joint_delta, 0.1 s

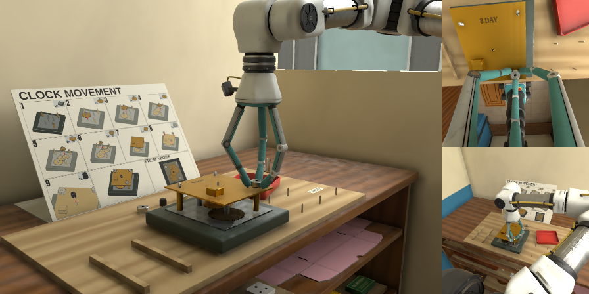R joints 115 34 -100 125 102 -81 -147, 489 -40 103, 0 0 -100, -57 -82 0, 20, tips 0 -17 199, 14 8 200, -14 9 199. Torso joints 256. Base. Camera 31 577 320, 65 -73 -20, -75 -67 0

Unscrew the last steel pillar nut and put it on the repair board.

R500500500500500500500485t500503499i495496498m505499498 B500500500
